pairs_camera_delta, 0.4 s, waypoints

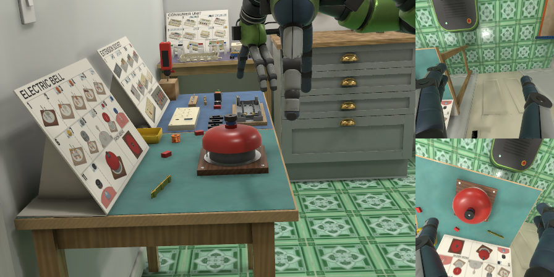R 107 -131 1153, 6 95 30, 29 27 -92, 126, tips 0 -89 136, 12 90 136, -12 90 136. L 112 -58 635, 6 95 29, -21 30 -93, 126, tips 0 75 145, 12 -74 147, -12 -74 147. Base. Camera 1255, -6 -95 -30

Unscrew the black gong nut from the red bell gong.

R: position x=-11 y=+7 z=+11 rotation rx=+0.4 ry=+7.7 rz=+2.3 thumb thumb_x=+0 thumb_y=+19 thumb_z=+9 index index_x=+0 index_y=-18 index_z=+10 middle middle_x=+0 middle_y=-18 middle_z=+10 | base forward=+0 left=+0 turn_left=+0.0
